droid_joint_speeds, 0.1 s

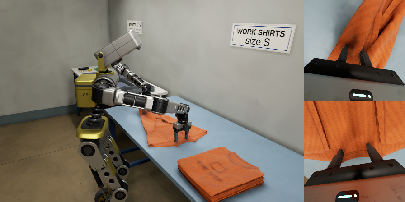R joints 82 13 -108 67 -89 69 -63, 511 -64 14, 0 0 -100, 89 46 0, 70. L joints 52 83 -81 124 69 -69 -18, 297 343 22, 0 0 -100, 89 46 0, 33. Torso joints 418. Base. Camera 242 -1301 724, 6 94 -34, 100 -5 2

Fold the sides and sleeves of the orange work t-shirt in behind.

[0.00, 0.00, 0.00, 0.00, 0.00, 0.00, 0.00, 0.36, -0.01, 0.01, 0.00, 0.02, -0.01, 0.01, 0.01, 0.73, 0.000, 0.000, 0.000, 0.00]
